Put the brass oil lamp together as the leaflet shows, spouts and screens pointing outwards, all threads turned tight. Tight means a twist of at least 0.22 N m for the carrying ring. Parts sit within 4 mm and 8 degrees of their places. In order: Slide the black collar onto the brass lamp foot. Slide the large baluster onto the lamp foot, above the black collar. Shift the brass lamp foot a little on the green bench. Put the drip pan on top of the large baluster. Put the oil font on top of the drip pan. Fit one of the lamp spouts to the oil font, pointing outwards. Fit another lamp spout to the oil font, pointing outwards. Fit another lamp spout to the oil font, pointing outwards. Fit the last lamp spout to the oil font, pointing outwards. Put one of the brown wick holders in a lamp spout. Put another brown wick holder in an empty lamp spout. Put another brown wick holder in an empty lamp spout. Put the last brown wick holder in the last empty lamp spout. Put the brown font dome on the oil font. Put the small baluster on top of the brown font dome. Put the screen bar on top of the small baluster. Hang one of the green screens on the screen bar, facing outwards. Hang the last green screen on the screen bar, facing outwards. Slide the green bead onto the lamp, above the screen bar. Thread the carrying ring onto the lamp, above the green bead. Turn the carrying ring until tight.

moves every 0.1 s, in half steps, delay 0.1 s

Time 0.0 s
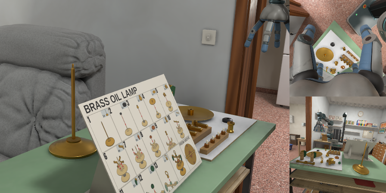C515 R623539609500600500446500416160t500407658i593500658m500593658r407500658e656492548

hold
R500494500
R500480500e500482500
R500464500e500464500
R500456500e500456500
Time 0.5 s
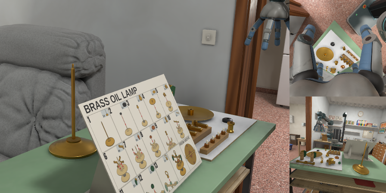C515 R623536609500600500446500416160t500407658i593500658m500593658r407500658e656491548

R500460500e500458500
R500470500e500464498
R500486500e500480498
hold
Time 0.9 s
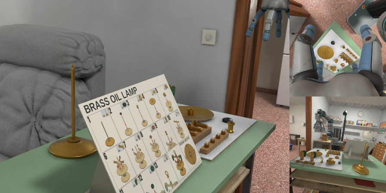C515 R623528609500600500446500416160t500407658i593500658m500593658r407500658e656482548

hold
hold
hold
B499500503
B498500511
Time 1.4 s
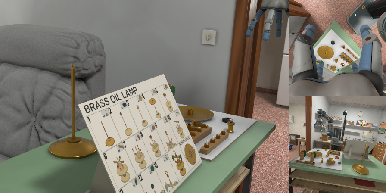C515 R623529609500600500446500416160t500407658i593500658m500593658r407500658e656482548

B496500524
B493500537
R498498498 B490500547
B489499556
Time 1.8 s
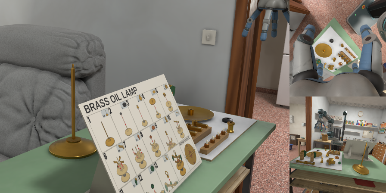C515 R617529605500600500452500412160t500407658i593500658m500593658r407500658e654482546

B488499564
R498500500 B486499570
B485499573
R500500498 B485499575
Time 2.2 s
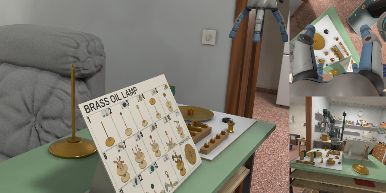C515 R601528588500600500470500405160t500407658i593500658m500593658r407500658e650482538

B485499575
B486499573
B486499569
B487499562
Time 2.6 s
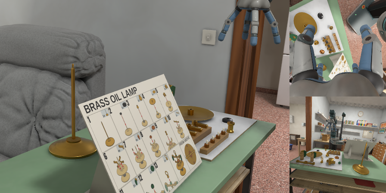C515 R588528566500600500492500400160t500407658i593500658m500593658r407500658e646482527

B489499554
R500500502 B491499544
R500500502 B494500533
R502500502 B496500521
